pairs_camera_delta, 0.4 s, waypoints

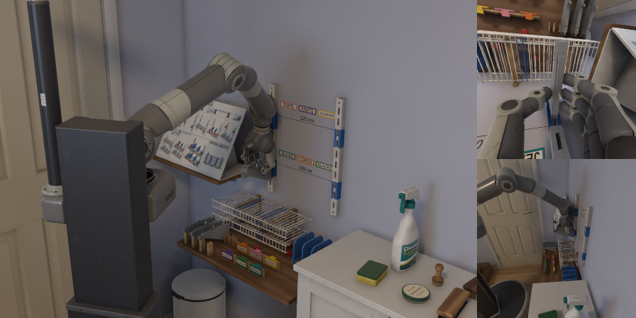R 82 37 2348, -3 82 57, -71 -42 57, 14, tips 0 -20 175, 30 17 178, 0 17 178, -30 17 178. Base. Camera 1131, 0 -94 -34

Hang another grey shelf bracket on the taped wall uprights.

position x=-6 y=-17 z=-13 grip=-1 thumb thumb_x=+0 thumb_y=+0 thumb_z=+0 index index_x=+0 index_y=+0 index_z=+0 middle middle_x=+0 middle_y=+0 middle_z=+0 ring ring_x=+0 ring_y=+0 ring_z=+0 | base forward=+0 left=+0 turn_left=+0.0
